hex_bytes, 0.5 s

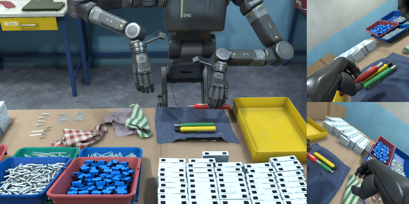R -21 635 1118, 14 99 -3, 11 -5 -99, 30, tips 15 24 124, 21 69 125, 4 69 125, -13 70 121, -28 72 109. L 225 717 1112, -18 90 -41, 6 43 90, 17, tips 15 -29 124, 21 -62 126, 4 -61 126, -13 -59 122, -28 -58 110. Base. Camera 808, -1 53 85, 100 1 0

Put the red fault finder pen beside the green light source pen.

7F7800801800800800AF8800800800800800800800800800800800800800800800A42862A198EC817869F8F800800800800800800800800800800800800800800800800800800
